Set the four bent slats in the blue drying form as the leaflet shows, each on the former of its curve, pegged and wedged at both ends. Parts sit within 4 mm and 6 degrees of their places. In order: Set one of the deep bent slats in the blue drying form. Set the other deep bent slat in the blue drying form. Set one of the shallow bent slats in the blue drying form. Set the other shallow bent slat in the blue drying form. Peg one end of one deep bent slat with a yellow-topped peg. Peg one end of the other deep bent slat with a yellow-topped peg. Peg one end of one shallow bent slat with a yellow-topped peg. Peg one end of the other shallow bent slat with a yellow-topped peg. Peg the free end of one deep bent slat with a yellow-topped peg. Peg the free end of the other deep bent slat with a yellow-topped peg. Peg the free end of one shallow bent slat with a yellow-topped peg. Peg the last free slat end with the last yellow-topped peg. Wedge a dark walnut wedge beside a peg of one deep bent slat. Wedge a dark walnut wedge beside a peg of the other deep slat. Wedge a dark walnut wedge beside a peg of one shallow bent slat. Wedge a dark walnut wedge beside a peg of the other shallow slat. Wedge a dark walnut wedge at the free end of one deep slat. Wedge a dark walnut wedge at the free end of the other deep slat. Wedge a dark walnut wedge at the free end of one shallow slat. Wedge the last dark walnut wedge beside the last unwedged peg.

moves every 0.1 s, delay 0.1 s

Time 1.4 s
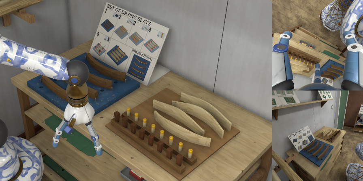C537 R457729496499600500428499569142t500418647i571541647m429541647e378646498

hold
R501500501500503500500t500506500i495497500m505497500
R502502503500507500500t500512500i490494500m510494500
R504503506500512500500t500511500i490494500m510494500
R506504508500516500500t500509499i491495499m509495499
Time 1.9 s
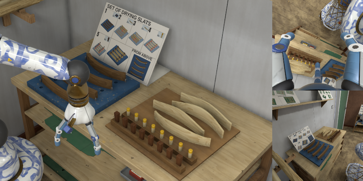C537 R457729497499600500433499574130t500427647i563536647m437536647e379646498

R506504509500518500500t500506500i491495500m509495500
R506504509500519500500t500505500i490495500m510495500
R506504508500519500500t500506500i490494500m510494500
R506505509500519500500t500507500i490494500m510494500
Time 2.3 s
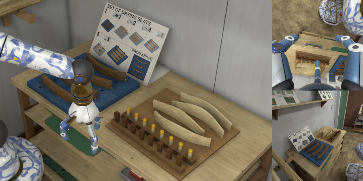C537 R459731500499600500452500588111t500434647i554531647m446531647e382645500

R506505509501519500500t500508500i490494500m510494500
R506504509501519499500t500508500i490494500m510494500
R506504509500519499500t500508500i490494500m510494500
R506504509500519500500t500508500i490494500m510494500
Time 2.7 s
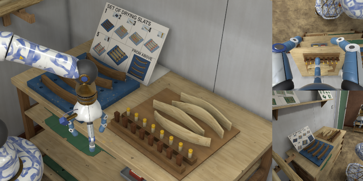C537 R462733504500600500478499598086t500444647i542524647m458524647e385645501

R507505509500518500500t500509500i489494500m511494500
R507505508500518500500t500510500i489494500m511494500
R506504508501519500500t500512500i489494500m511494500
R506504509501519500500t500512500i490494500m510494500
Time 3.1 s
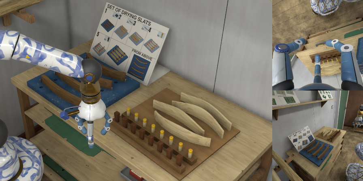C537 R465735508500600500509500600057t500456647i528516647m472516647e389646503

R506504509500519500500t500512500i495497500m505497500
R506504509500519500500t500513500i496498500m504498500
R506505509500519500500t500504500i498498499m502499499
R506505509500519500500t500507497i488493495m512493495
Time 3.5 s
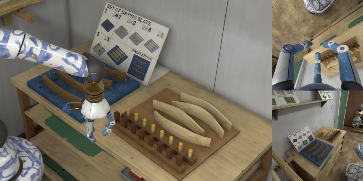C537 R468737511499600500533500594037t500470647i521512647m479512647e392646505

R506504509500519499500t500503500i499500500m501499500
R506504508500519499500t500505498i495498498m505497498
R506504508501518500500t500512496i489494494m511494494
R506505509501518500500t500502501i504502501m496502501
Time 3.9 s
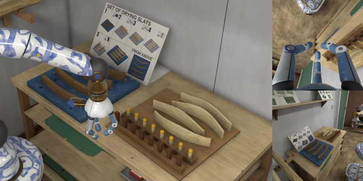C537 R471739515500600500561500579023t500476645i515509645m485509645e395646506

R506505509500519500500
R506504509500519500500t500495503
R506504508500519500500
R506504508500519500500
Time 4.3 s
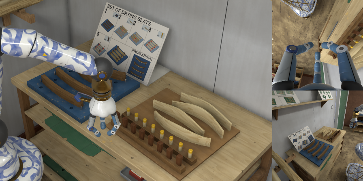C537 R473741519500600500580500559028t500478647i519511646m481511646e399647508

R506503509500519500500
R506503509501519500500
R506503509501519500500
R506503509500519500500
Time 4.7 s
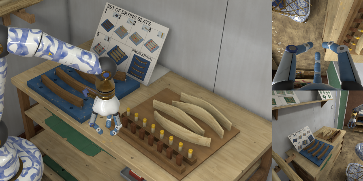C537 R476742523500600500594500534030t500477647i520512646m480511646e402648510

R506503509500518500500
R506502508500518500500
R506501508500519500500
R506501509500519500500
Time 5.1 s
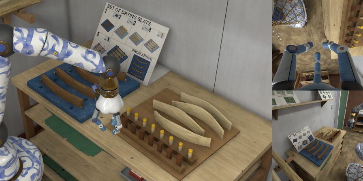C537 R478743526499600500600501508030t500477647i520512646m480511646e405649512

R506501509501519499500
R506501508501519499500
R506500508500519500500
R507500509500519500500
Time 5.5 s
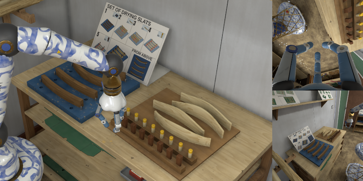C537 R481744530500600500598500479030t500477647i520512646m480511646e407650515

R506500509500519500500
R506500509500518500500
R506500509500518500500
R506500508501519500500
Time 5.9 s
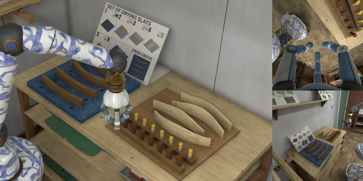C537 R484744534500600500588500453030t500477647i520512646m480511646e410651517

R506500509501519500500
R506500509500519500500
R506500509500519500500
R506500508500519500500
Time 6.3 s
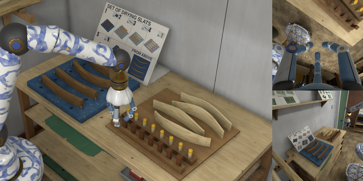C537 R487744537500600500572500430030t500477647i520512646m480511646e412652520

R506500508500519500500
R506500508500519500500
R506500509500518500500
R506500509500518500500
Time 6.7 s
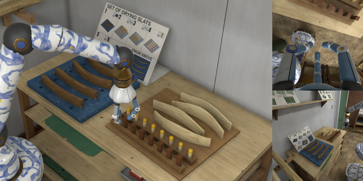C537 R489744541500600500550500413030t500477647i520512646m480511646e415654523

R506500509500519500500
R506500509500519500500
R506500509500519500500
R506500508500519500500
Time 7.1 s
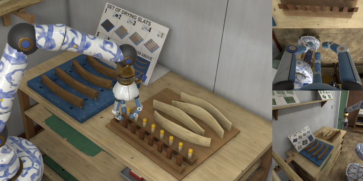C537 R492744544500600500527500404030t500477647i520512646m480511646e417656527

R506499508500519499500
R506500508500519500500
R506500509501519500500
R506500509501519500500
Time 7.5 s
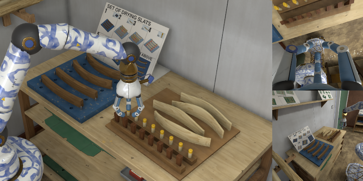C537 R495744548500600500496500400030t500477647i520512646m480511646e419658530

R506500509500519500500
R506500509500519500500
R506500508500516500500
R504500506500513500500
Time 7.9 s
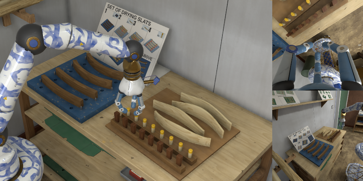C537 R497744552500600500471500404030t500477647i520512646m480511646e421660534

R503500503500508500500
R501500501500504500500
hold
hold
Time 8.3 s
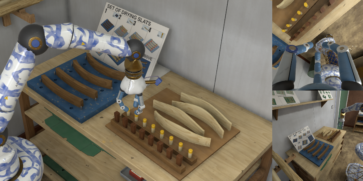C537 R498744553500600500459500409030t500477647i520512646m480511646e422662536

hold
R500497500
R500490500e500490498
R500482500e501481498
R500476499e500477499
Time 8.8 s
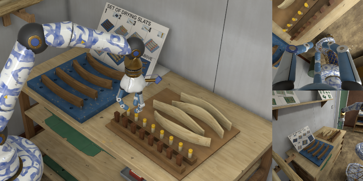C537 R498741553500600500459500409030t500477647i520512646m480511646e421660535

R500475500e499478500
R500477501e500479500
R500483500e501480501
Re501487501
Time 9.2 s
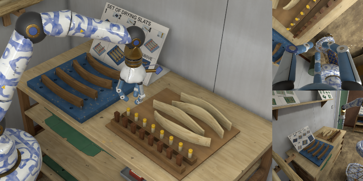C537 R498731553500600500459500409030t500477647i520512646m480511646e421651535

R500498500
hold
hold
hold
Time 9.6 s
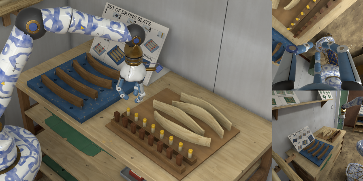C537 R498730553500600500459500409030t500477647i520512646m480511646e422647535

hold
B503499500
B509498500
B517496500
B523494501
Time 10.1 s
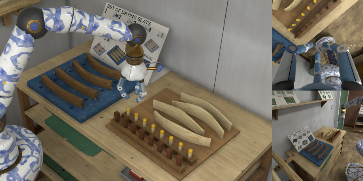C537 R500730554500600500459500409030t500477647i520512646m480511646e423647536

B529492501
B534491501
B538490501
B541490501
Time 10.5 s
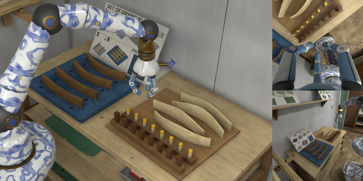C537 R511730562500600500459500409030t500477647i520512646m480511646e433647543

B543489501
B543489501
B542489501
B540490501
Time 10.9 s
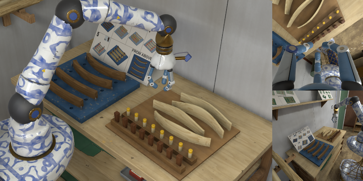C537 R527730572500600500459500409030t500477647i520512646m480511646e449647552

B536491501
B531492501
B526493500
B520495500
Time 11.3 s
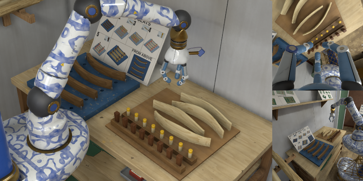C537 R540730581500600500460500409030t500477647i520512646m480511646e462647561

B513497500
hold
hold
hold
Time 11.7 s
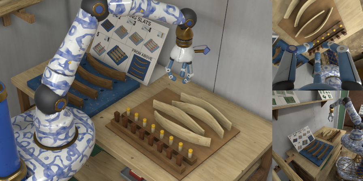C537 R544730583500600500460500409030t500477647i520512646m480511646e467647565

hold
hold
R504505503500501500500
R508513507500503500500
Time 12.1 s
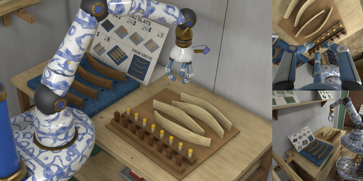C537 R544730583500600500459500409030t500477647i520512646m480511646e467647564

R515525514500506500500
R521534519500508500500
R525539522500509500500
R526542523501510500500
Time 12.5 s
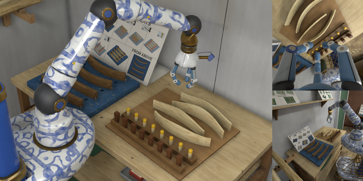C537 R551741590500600500451499413030t500477647i520512646m480511646e474655570

R526542523501510499500
R526542523501510498500
R527542523502510498500
R527542522502510498500
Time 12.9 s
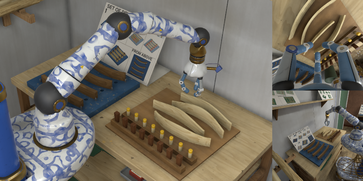C537 R560756598500600500441500419030t500477647i520512646m480511646e485671577

R525542521502509499500
R521540518502508499500
R514532512502506498500
R507522506
